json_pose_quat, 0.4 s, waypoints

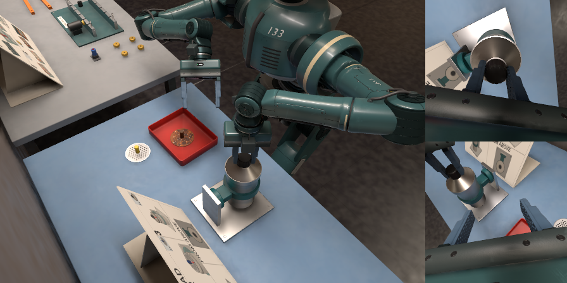R 366 64 250, 38 66 -64, 87 -50 0, 80. L 354 259 205, 0 0 -100, -85 53 0, 35. Base. Camera 723 687 928, -35 -55 -76, -85 53 0
{"right": {"position": [0.366, 0.064, 0.250], "rotation": [0.210, -0.785, -0.453, -0.365], "gripper": 0.080}, "left": {"position": [0.354, 0.259, 0.205], "rotation": [0.000, 0.486, -0.874, 0.001], "gripper": 0.035}, "base": [0.000, 0.000, 0.000]}

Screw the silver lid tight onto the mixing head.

{"left": {"position": [0.356, 0.260, 0.205], "rotation": [0.001, 0.073, -0.997, 0.000], "gripper": 0.001}}
